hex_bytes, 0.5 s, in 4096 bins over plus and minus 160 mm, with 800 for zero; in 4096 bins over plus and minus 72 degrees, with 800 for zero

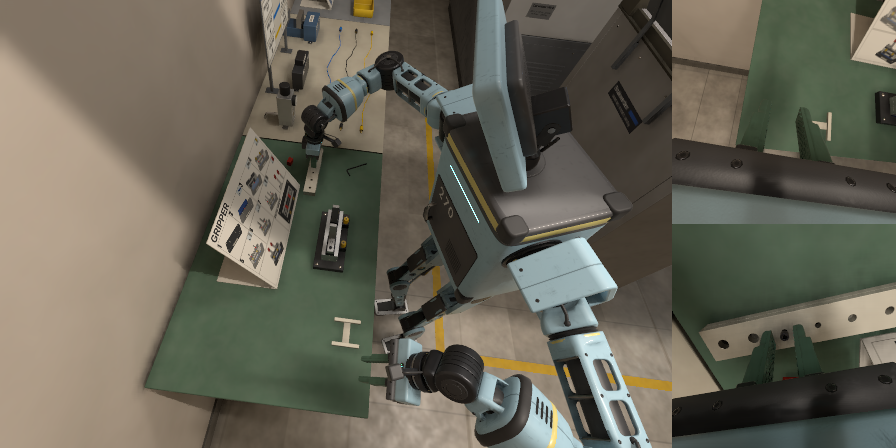R -26 944 868, 0 100 0, -11 0 -99, 22. L 113 748 100, -66 74 12, 17 0 98, 30. Base. Camera 984, 5 85 53, 100 -6 0

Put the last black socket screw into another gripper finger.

7FC80C7B4800800800FFF800800800800800800BB1800800800
